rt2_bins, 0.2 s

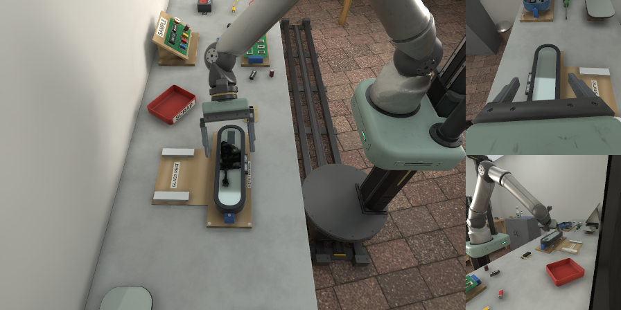R 546 266 107, -12 75 -65, 99 15 -1, 100. Camera 533 724 709, 1 -59 -81, -100 -2 0

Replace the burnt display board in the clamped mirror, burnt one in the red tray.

0 132 137 124 129 128 107 23
